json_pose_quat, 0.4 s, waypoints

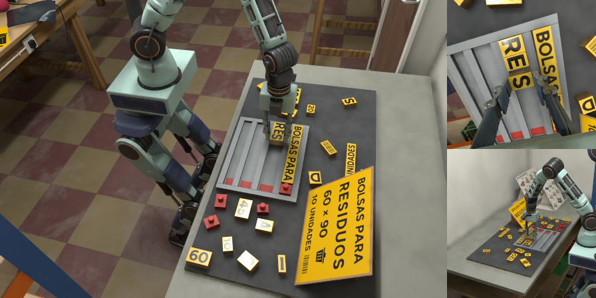R 447 -91 73, 0 1 -100, 100 0 0, 43. Base. Camera 558 -835 869, -24 61 -75, 96 28 -8
{"arm": {"position": [0.447, -0.091, 0.073], "rotation": [0.001, -0.706, -0.708, -0.004], "gripper": 0.043}, "base": [0.000, 0.000, 0.000]}

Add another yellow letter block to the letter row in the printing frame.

{"arm": {"position": [0.447, -0.088, 0.070], "rotation": [0.004, -0.706, -0.708, -0.005], "gripper": 0.034}}
